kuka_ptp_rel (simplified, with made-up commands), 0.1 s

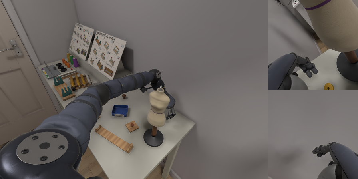R joints 81 41 -58 109 58 -99 56, 561 -170 1130, 0 0 -100, 100 0 0, 96, tips 15 -12 123, 24 105 124, 6 106 125, -10 40 66, -21 39 59. L joints 64 45 -65 59 108 -81 -85, 584 302 887, 0 0 -100, 3 100 0, 42, tips 15 -18 124, 24 -75 125, 6 -76 125, -10 -41 66, -21 -39 59. Torso joints 712. Base. Head 45 37. Camera 112 62 1438, 56 57 -60, 71 -71 0

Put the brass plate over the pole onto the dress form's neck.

L: PTP_REL {A1 -0.21, A2 -0.19, A3 0.01, A4 -0.34, A5 -0.06, A6 0.14, A7 -0.30}
